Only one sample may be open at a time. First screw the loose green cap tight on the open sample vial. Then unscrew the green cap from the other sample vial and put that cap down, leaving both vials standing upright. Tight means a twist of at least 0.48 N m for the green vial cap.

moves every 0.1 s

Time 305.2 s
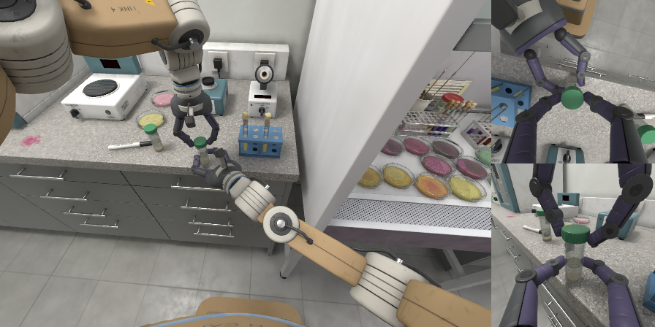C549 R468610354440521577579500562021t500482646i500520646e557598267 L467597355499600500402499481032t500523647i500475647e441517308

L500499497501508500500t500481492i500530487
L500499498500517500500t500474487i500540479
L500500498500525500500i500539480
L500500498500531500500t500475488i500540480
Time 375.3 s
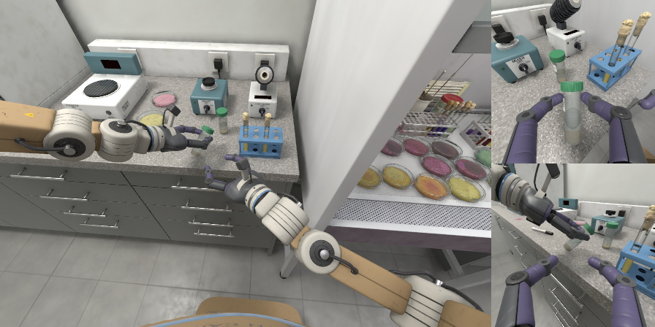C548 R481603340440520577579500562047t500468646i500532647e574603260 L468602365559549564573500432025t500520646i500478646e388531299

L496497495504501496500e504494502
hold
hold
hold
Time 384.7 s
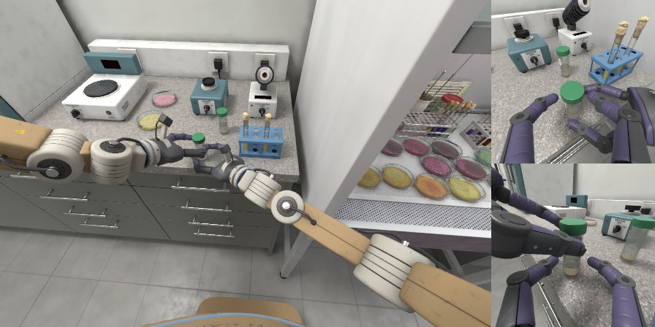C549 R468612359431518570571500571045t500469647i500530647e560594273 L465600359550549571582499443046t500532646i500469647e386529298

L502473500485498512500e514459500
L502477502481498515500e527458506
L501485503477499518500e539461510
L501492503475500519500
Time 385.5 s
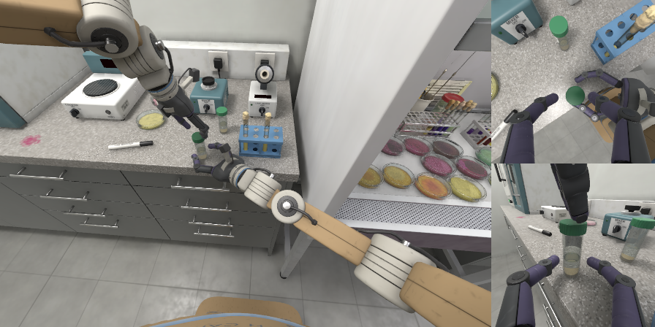C549 R468611359431518570571500571042t500471646i500529646e560594273 L465591360515596524581502441046t500532646i500469647e418505304

R499489499 L504498501478502515500
R499488499 L505497500484502510500
R499488499 L504496499493501505500
R498490498 L502497498
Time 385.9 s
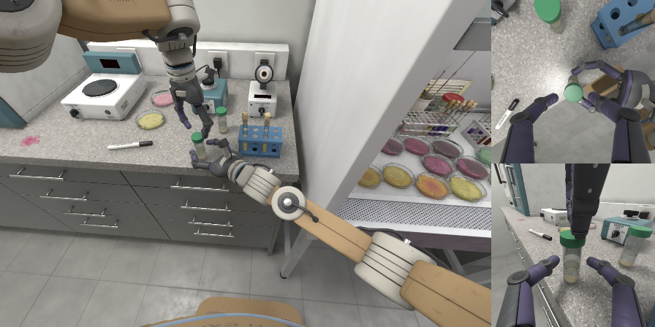C549 R467607359431518570571500571042t500470646i500529647e559593273 L465590360501600500579499439046t500532646i500469647e443511305

R499494498 L500499497500500501500
L499500498
hold
hold
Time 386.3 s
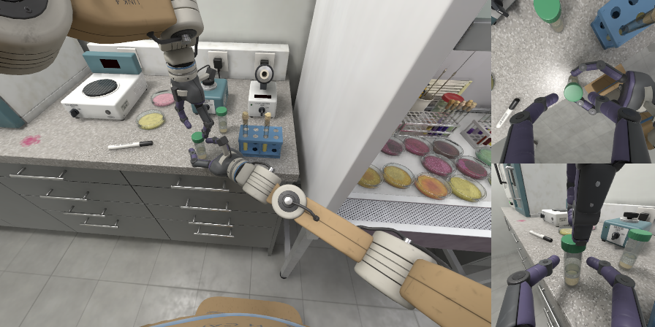C549 R467606359431518570571500571042t500470646i500529647e560593274 L465591360500600500579500439046t500532646i500469647e445511305

hold
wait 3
L498499497
R499498499
hold
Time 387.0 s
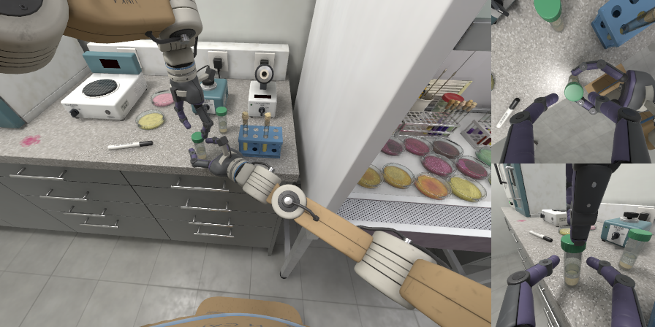C549 R466606359431518570571500571042t500470646i500529647e559593274 L465591360500600500579500439046t500532646i500469647e444511305

hold
hold
R501499498t500502500i500498500 L500504497t500498500i500503500
Rt500506499i500493499 L500509497t500496499i500506499
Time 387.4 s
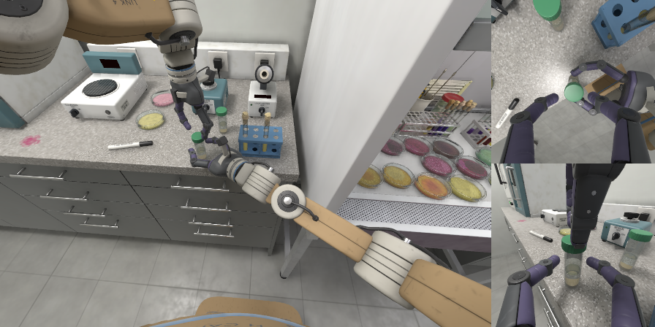C549 R466606359431518570571500571040t500472646i500528647e559593274 L465592360500600500579500439044t500531646i500470647e444511306

Rt500503499i500497499 L500512497t500498500i500503500
R500498498t500506498i500491498 L500511498i500500501
Rt500499501i500501501 L500507498i500498500
Rt500498501 Li500499500
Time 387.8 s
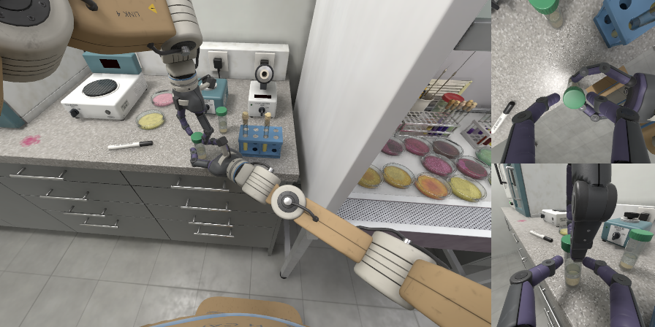C549 R466606359431518570571500571031t500475646i500523646e559593274 L465596360500600500579500439042t500529646i500471647e443513307

hold
hold
Rt500505500i500495500 L501498498t500495500i500505500
L502499499
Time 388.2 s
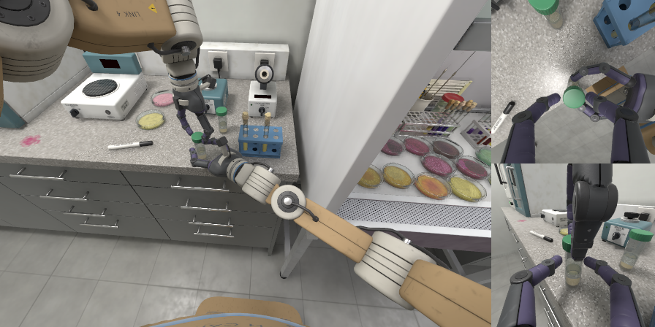C549 R466606359431518570571500571030t500476646i500523647e559593274 L465596360500600500579500439037t500527646i500473647e443513307

Rt500505500i500495500 Lt500495500i500505500
Rt500505500i500494500 Lt500495500i500505500
Rt500501500i500499500 Lt500501500i500502500
Rt500505498i500492497 Lt500496499i500507498
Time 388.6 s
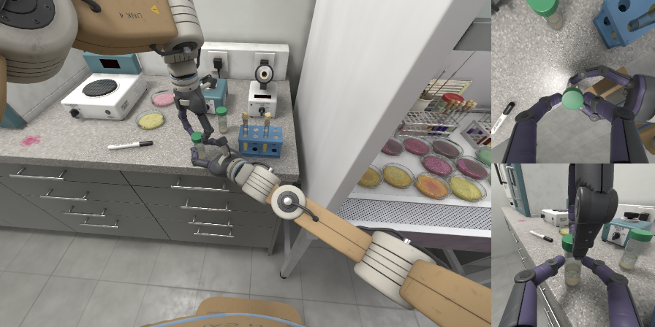C549 R466606359431518570571500571025t500479646i500521647e559593274 L465596360500600500579500439032t500525646i500476647e444514307

Rt500510496i500484494 Lt500491497i500515495
Rt500513495i500480492 L500498497500498500500t500486495i500519493
L500498497500488500500
Rt500513495i500480492 L500498498500476500500t500486496i500519494
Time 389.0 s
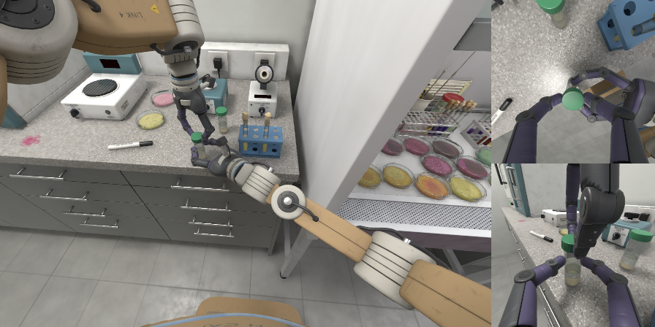C549 R466606359430518570571500571022t500480646i500519646e559593274 L465596360500600500586500448029t500523645i500478646e444514307

L500499498500463500500
L500499498500454500500t500491497i500513496
L500498497500450500500t500493498i500511497
L500498497500450500500t500491498i500514496e507510501
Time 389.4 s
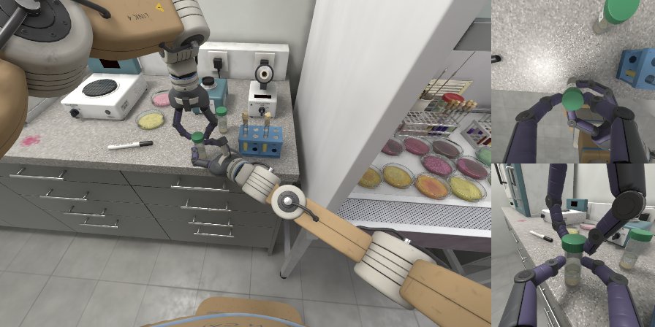C549 R466606359431518570571500571022t500481645i500519646e559593274 L465596360500600500599500512029t500523646i500477646e445518307

L500498496500450500500t500490497i500516495e505505500
L500499496500450500500t500488496i500518494e504504500
L500499497500450500500t500487495i500520493e503502500
L500499497500450500500e503503500
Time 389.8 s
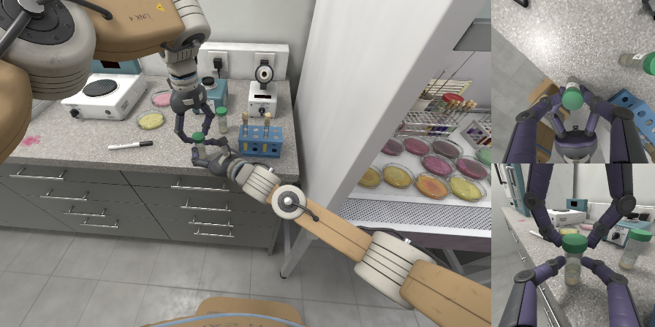C549 R466606359431518570571500571022t500481645i500519646e559593274 L465596360500600500566500576028t500522646i500477646e446519308

L500498497501457500500e503501499
L500498497501467500500t500488496
L500498497500481500500
L500499498
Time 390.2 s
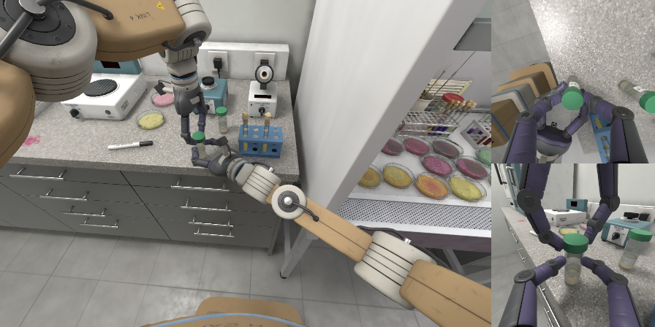C549 R466606359431518570571500571022t500481645i500520646e559593274 L465596360500600500531500595028t500522646i500477646e446519308

hold
hold
L500498497501489500500e499499500
L500498497501476500500e499499500
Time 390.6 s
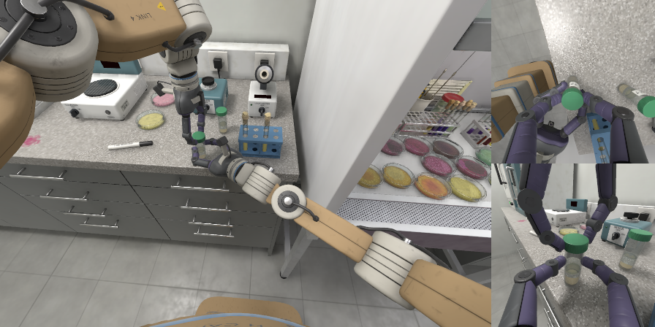C549 R466606359431518570571500571022t500481645i500520646e559593274 L465596360500600500520500598028t500522646i500477646e446519308

L500498497500464500500e501500500
L500498498500457500500e502501500
L501498498500453500500e502501500
L500498498501451500500
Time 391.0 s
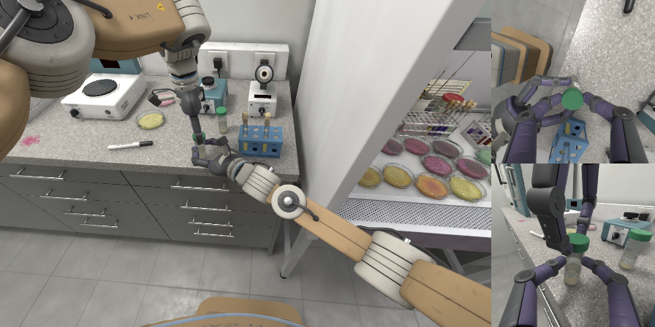C549 R466606359431518570571500571022t500482645i500520647e559593274 L465596360500600500458500591028t500522646i500477646e446518307

L500498498501452500500e504504500
L500498497500452500500e503502500
L500497497500452500500e503502500
Rt500511497 L500498498501452500500e502502500
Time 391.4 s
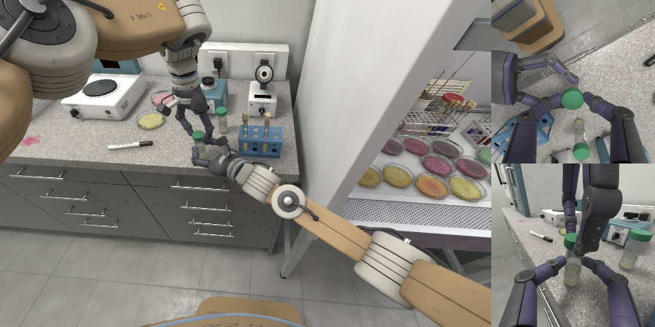C549 R466606359431518570571500571022t500482645i500520647e559593274 L465596360500600500409500542028t500522646i500477646e446519307

L500498498501451500500e502502500
L500497497500452500500e502503501
L500498497500451499500e502502500
L500498498501453500500e502502500
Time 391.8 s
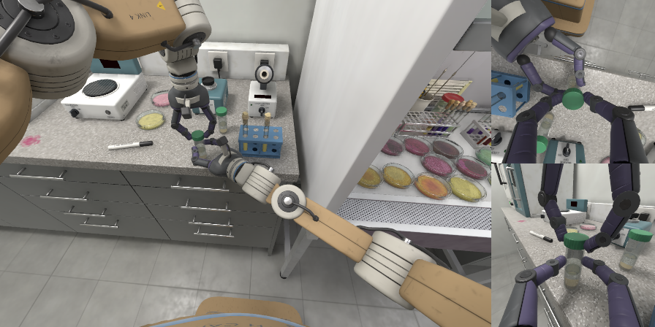C549 R466606359431518570571500571022t500482646i500520647e559593274 L465596360500600500404500474028t500523646i500478646e446519307

L500498498501459500500e501501500
L500497497500469500500
L500495497500481500500
L500493497
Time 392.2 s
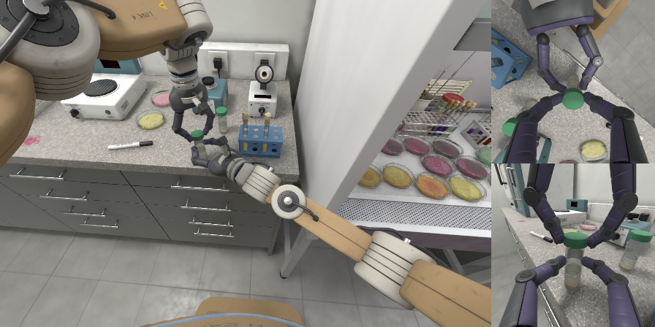C549 R466605359430518570571500571022t500482646i500520647e559593274 L465595360499600500420499440028t500523646i500478646e447519307

L500490498
L500488498e501493498
L500488497
L499489497
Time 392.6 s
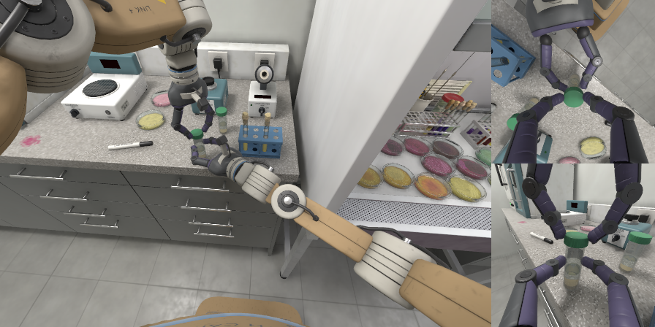C549 R466606359430518570571500571022t500481646i500520646e559593274 L466592360500600500420500440015t500517644i500486644e447517307

L499493497t500485495
Lt500493498i500509497
L500499497t500494499i500506499
Lt500504504i500493506
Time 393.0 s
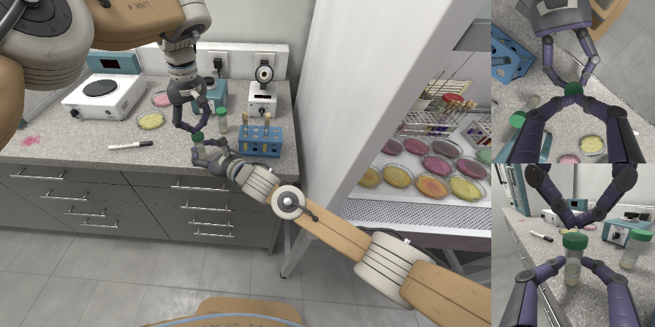C549 R466606359431518570571500571022t500481646i500519646e559593274 L465591360500600500420500440000t500509642i500496641e447516306

Lt500503504i500494506
Lt500501503i500496504
Lt500497501i500502502
Lt500495500i500504500
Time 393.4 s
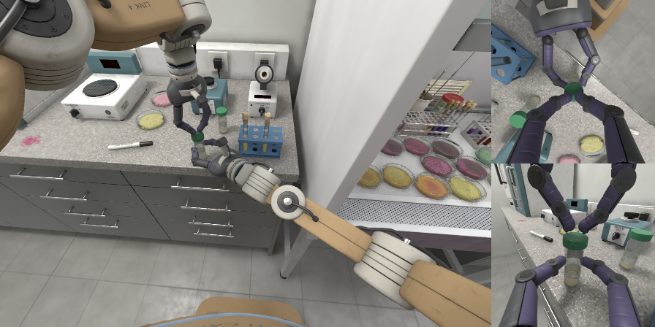C549 R466606359431518570571500571022t500481646i500519646e559593274 L465591360500600500420500440002t500510646i500492647e447516306

L500499497500503500500t500509500i500490500
L500499497500513500500t500521500i500478500
L499498497500525500500t500520500i500479500
L499498497500537500500
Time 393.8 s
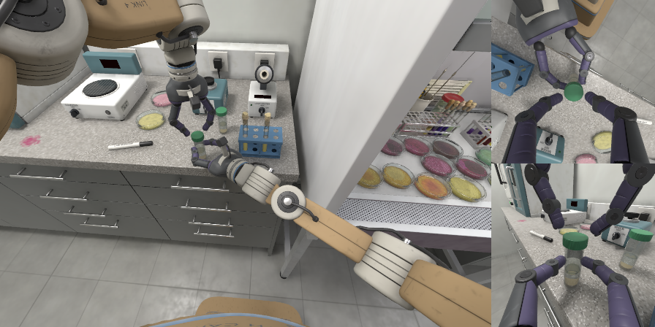C549 R466606359431518570571500571022t500481646i500519646e559593274 L465591360499600500408499462038t500529646i500474647e447514306

L499499496500545500500
L500499496500550500500e497498500
L500499497500550500500e500503501
L500499497500545500500e501504501
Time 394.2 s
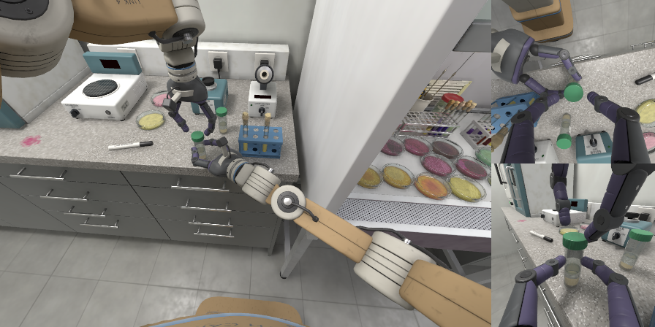C549 R466606359431518570571500571022t500481646i500519646e559593274 L465591360500600500405500531043t500531646i500470647e445512306

L500499497500536500500
L500499497500526500500e502504501
L499498497500516500500
L500499498500507500500
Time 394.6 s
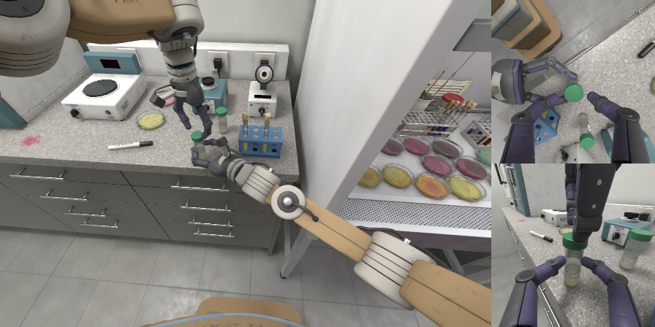C549 R466606359431518570571500571022t500481646i500519646e559593274 L465591360500600500421500561043t500531646i500470647e444512306

L500500498
L500505498
L500510497501500500500
L500512497
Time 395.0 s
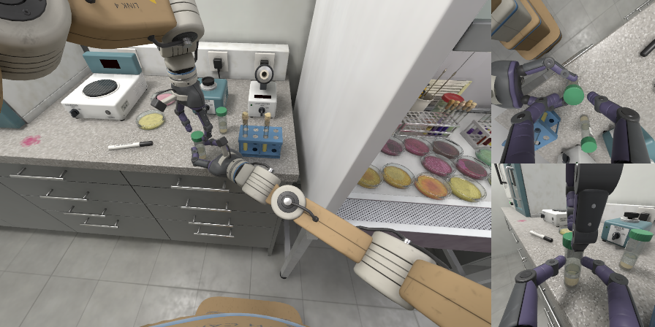C549 R466606359431518570571500571022t500481646i500519646e559593274 L465594360500600500421500562043t500531646i500470647e443513306

L500510498e502513504
L500505498
hold
hold
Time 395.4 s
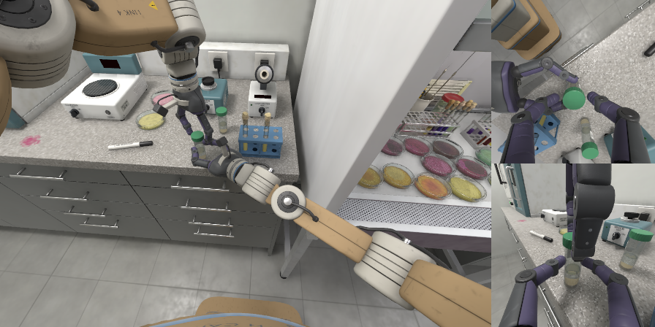C549 R466606359431518570571500571022t500481646i500519646e559593274 L465596360500600501421500562043t500531646i500470647e443515307

Rt500513495
Lt500495500i500505500
L499499498
Lt500495500i500505500
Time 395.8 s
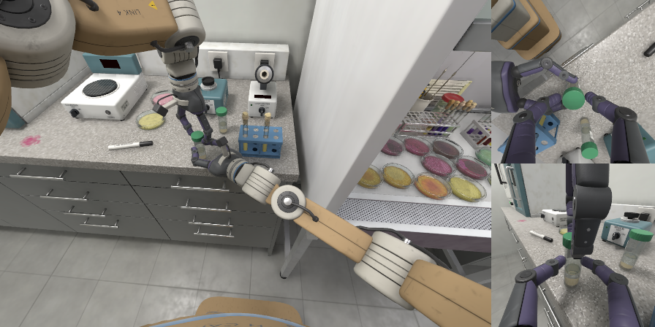C549 R466606359431518570571500571022t500481646i500520646e559593274 L465596360500600501421500562035t500526646i500474647e443515307

Lt500495500i500505500
Lt500495500i500505500
Lt500498499i500503499
Lt500494498i500511497
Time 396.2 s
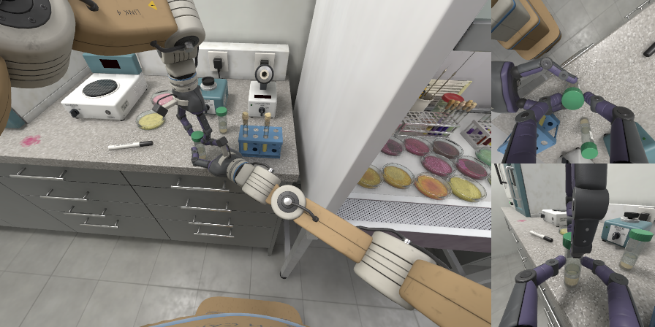C549 R466606359431518570571500571022t500481646i500520646e559593274 L465596360500600501421500562032t500524646i500476647e443515307

Lt500489496i500518494
L500499497500498500500t500487495i500520493
L500499497500488500500t500486495i500520493
L500498498500476500500
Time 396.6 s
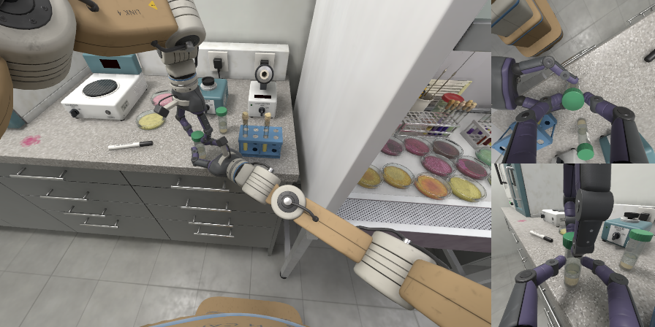C549 R466606359431518570571500571022t500481646i500520646e559593274 L465596360500600501414500552029t500523645i500477646e443516307

L500498498500464500500
L501498497500457500500e509510501
L500498497500453500500e507506500
L500499497500452500500e504503500
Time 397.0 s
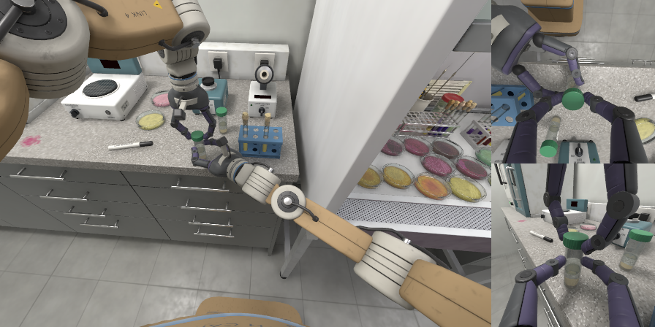C549 R466606359430518570571500571022t500481646i500520646e559593274 L465596360500600500400500492029t500523646i500477646e445518308

L500499497500451500500e503503500
L500498497500451500500e504503500
L499498497500452500500e503502500
L499498497500451500500e504503500
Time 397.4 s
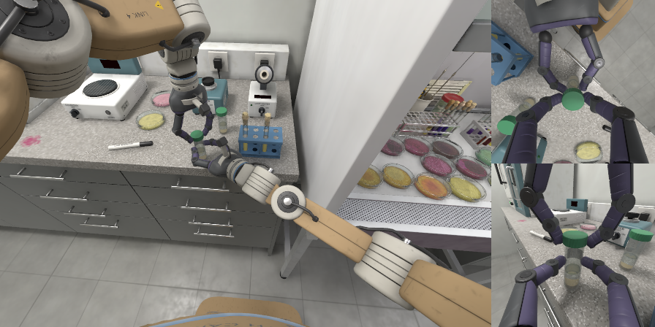C549 R466606359431518570571500571022t500481646i500520646e559593274 L465596360500600500429500429029t500523645i500477646e445518308

L499499497500452500500e504504500
L500499497500453500500e503503500
L500499497500459500500
L500498497501469500500e503503500
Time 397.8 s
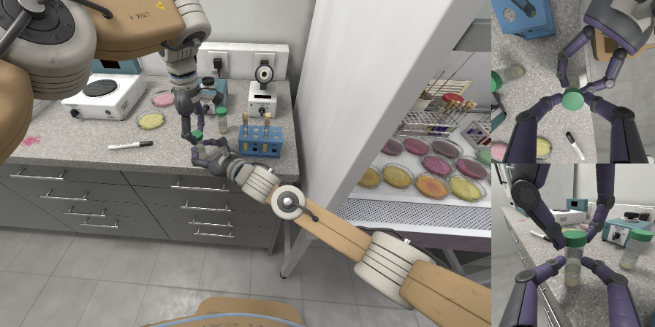C549 R466606359431518570571500571022t500481646i500519646e559593274 L465596360500600499484499401029t500523645i500477646e446519308

L500497497501482500500
Ri500481493 L500495497
L499496497
hold
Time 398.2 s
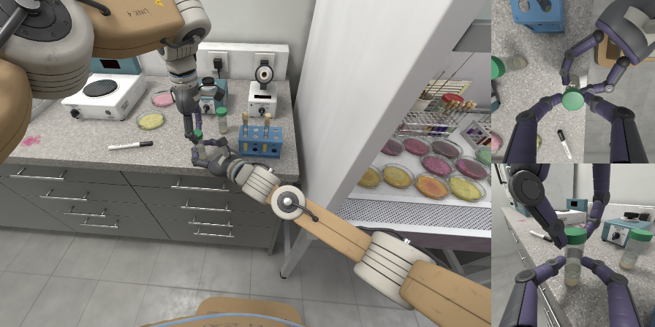C549 R466606359431518570571500571022t500481646i500519646e559593274 L465595360500600500495500400029t500523645i500477646e446519308

hold
L500499497
hold
hold
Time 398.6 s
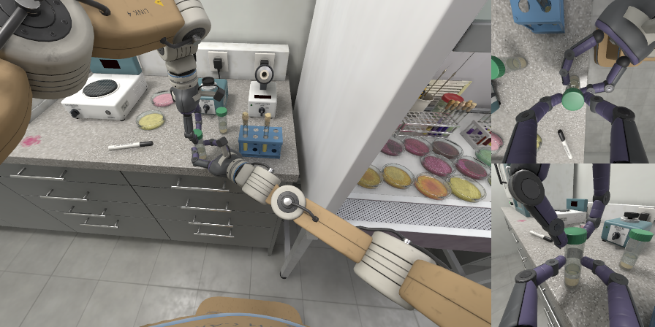C549 R466606359431518570571500571022t500481646i500519646e559593274 L465595360500600500495500400029t500523645i500477646e446518307

hold
hold
L500499496
hold
hold
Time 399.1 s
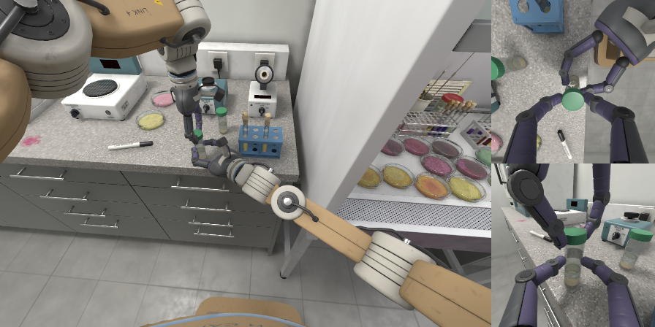C549 R466606359431518570571500571022t500481646i500519646e559593274 L465595360500600500495500400029t500523645i500477646e446518308

L500499497
hold
L500498497
L500492497e503497498
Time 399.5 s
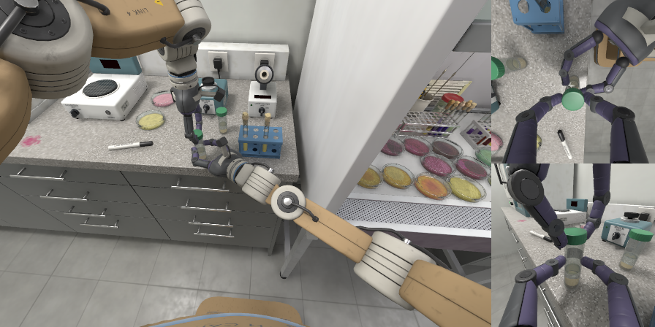C549 R466606359431518570571500571022t500481646i500519646e559593274 L465595360500600500495500400029t500523645i500477646e446518307

L499486497500502500500e502489496
L496479496500511500500e500485495
L491475496500522500500
R501499498501500501500 L485480497500537500500
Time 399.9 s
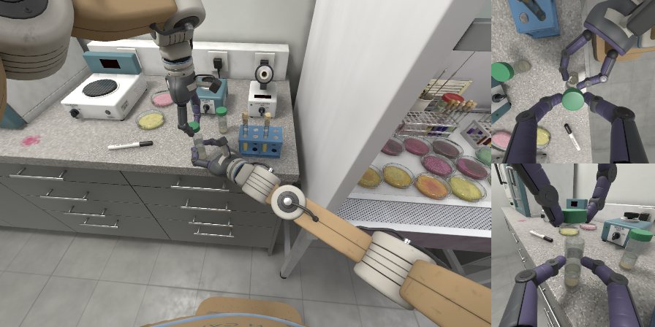C549 R466606359431518570571500571022t500481646i500519646e559593274 L463587360500600500478500402029t500523645i500477646e444511305

R501499498502500502500 L481488498500549500500
R501500498502500502500 L479498498499554500500e486497501
R502500498503500502500 L478505499499556500500e485505504
R502500498502500502500 L478510499500556500500e484508506
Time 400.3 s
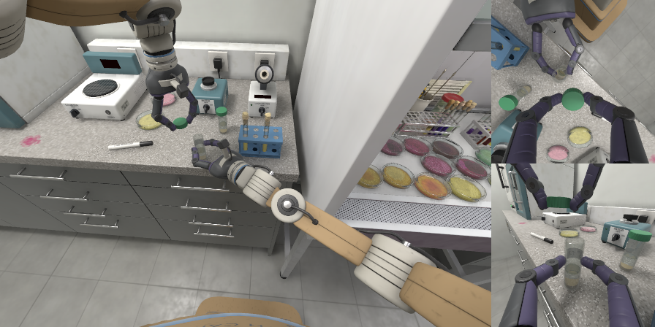C549 R467606358430514570571499571022t500481646i500519646e559594273 L455585360500600500417500444029t500523645i500477646e437507305

R502499497502500502500 L479511498500555500500e484508505
L481514498500555500500e485509505
R501499498t500510496i500486496 L483515498500556501500e487510504
Rt500503499i500495499 L486517498500556501500e489514505
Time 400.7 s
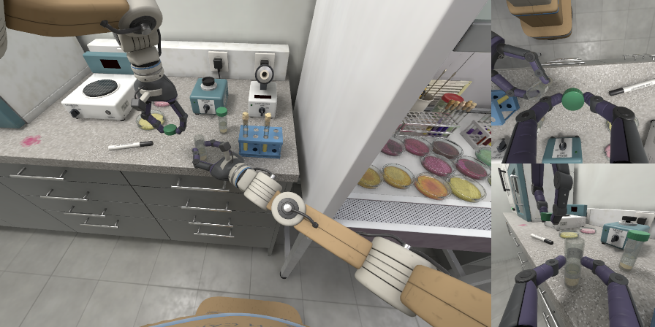C549 R467606358430511570571499571022t500481646i500520646e560595272 L447592360500600500402500520029t500523645i500477646e429510307

R501499499t500499500i500501500 L488520498500556500500e490517506
Rt500497500i500503500 L490521499500550500500e491516505
Rt500495500i500505500 L492522498501542500500e492516505
Rt500488500i500511500 L496527498501526500500e496521506
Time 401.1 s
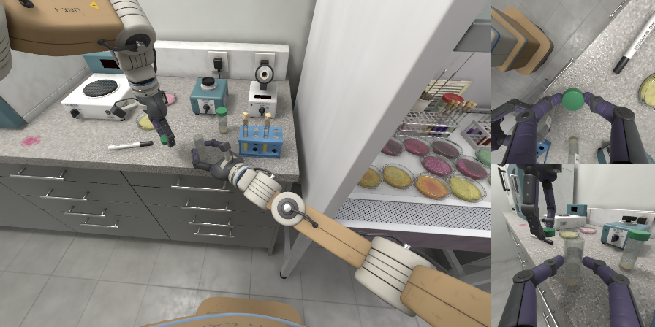C549 R467607358430512570571499571029t500477646i500523647e560595272 L442601360500600500440501580029t500523645i500477646e424516309

Rt500491500i500508500 L498531498e500527507
L500528498
L501521498
R504497495 L501516498
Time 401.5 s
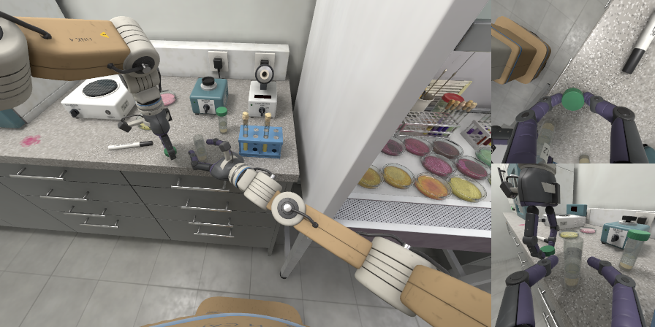C549 R467606358430512570571500571046t500468646i500531647e560595272 L441613360500600500447500585029t500523645i500477646e423524311

R509495490 L501512498
R515493485 L501506498500500501500
R519492481 Lt500491498i500516495
R520492480 Lt500497499i500505498
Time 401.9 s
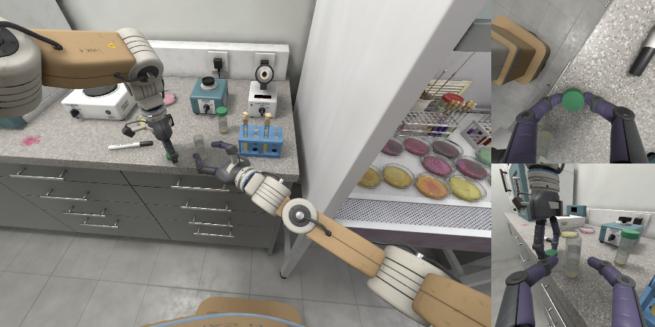C549 R472604353430512570571499571046t500468646i500531647e567598268 L442616360500600500447500585029t500523646i500478646e424527311

R520492480 L500498498t500501500i500499500
R516492484 Lt500503499i500496500
R511494488 Lt500504499i500495500
R506496493 Lt500509500i500490500
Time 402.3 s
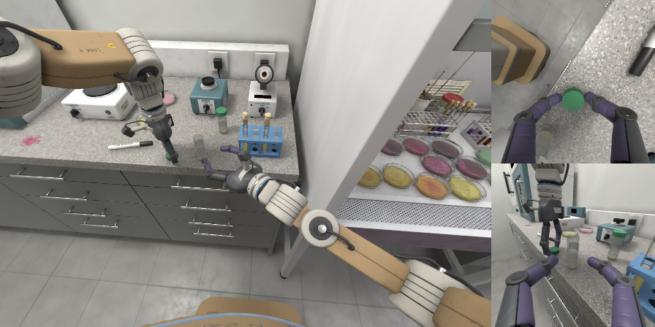C549 R479602346430512570571499571046t500468646i500531647e574601264 L441616361500600500447500585036t500526645i500474646e423527311

Lt500507501i500493500
hold
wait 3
L501498498
L501498499
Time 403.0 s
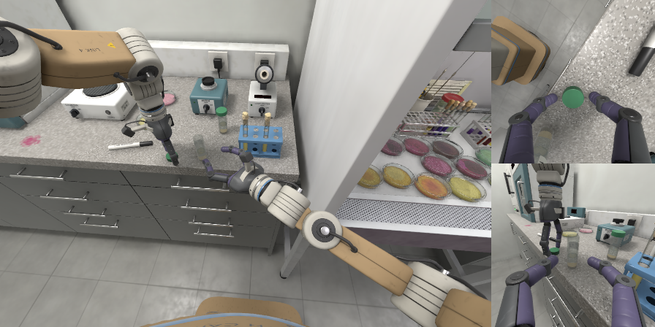C549 R479602346430512570571500571046t500468646i500531647e575601263 L441616361500600500447500585049t500533646i500467646e423527311

hold
hold
hold
L500492498
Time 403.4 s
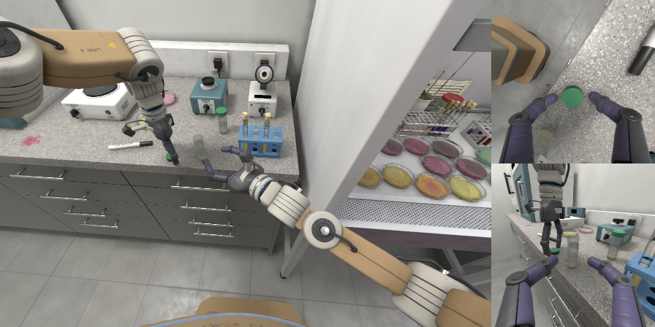C549 R479602346430511570571500571046t500468646i500531647e575601263 L442616361500600500447500585049t500533646i500467646e424527311

L500484497501501500500t500499500i500501500
L498473492502506499500t500496499i500506499
L495465485504513499500t500499500i500501500
L489461474509526499500e448471481
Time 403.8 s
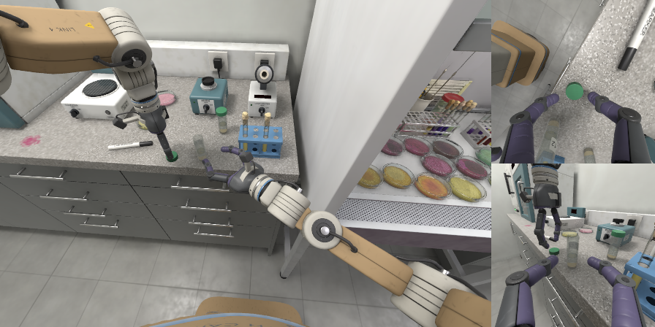C549 R479602346430511570571500571046t500468646i500531647e575601263 L440606358501600503455497589044t500531646i500470646e416518309

L484460464513536499500e434475471
L481458458516543501500e434475461
R500499499 L482458457516544503500
L487458458517545506500
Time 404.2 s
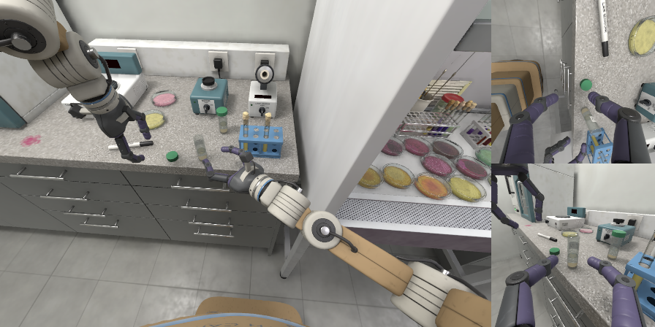C549 R479602346430511570571499571046t500468646i500531647e575601264 L433589343507597524511475596047t500532646i500469646e389508293

L494459461518543509500
L509460465519544512500
L524466473520542514500
L534482490521541517500e510486501
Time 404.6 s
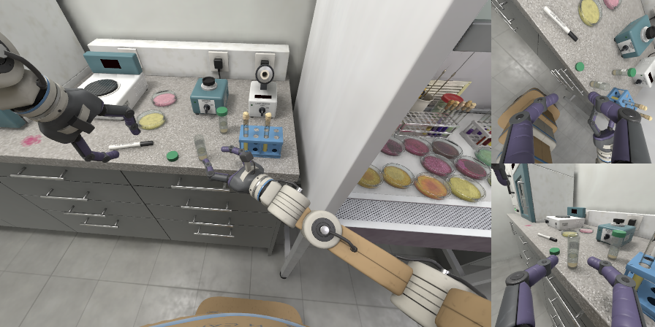C548 R479602346430511570571499571046t500468646i500531647e575601264 L436573330514588545568458561047t500532646i500469646e378503279

L537500508521539518500e520492517
L538516522522538520500
L536526529523535521500
L535529531523532522500
